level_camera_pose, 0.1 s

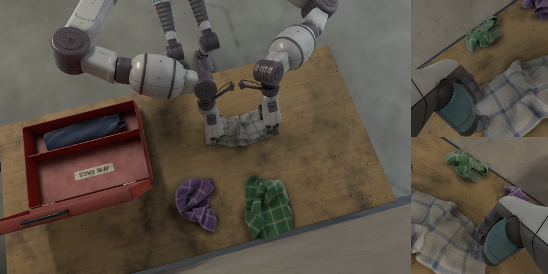R -4 1197 382, -1 100 2, 13 2 -99, 12, tips 22 41 154, 30 74 155, 6 73 154. L 201 1198 425, -1 100 2, -31 -2 95, 36, tips 21 -30 153, 29 -87 154, 6 -86 154. Base. Camera 2020, -3 96 29, 100 4 0
R499799345499600502513502401012t500500500i500500500m500500500 L550799356499600502469498595036t500500500i500500500m500500500 B500500500

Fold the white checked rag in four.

R499800346499600503513503401003t499505499i500493499m500495500 L550800357499600503469497595036i501501501m500501500
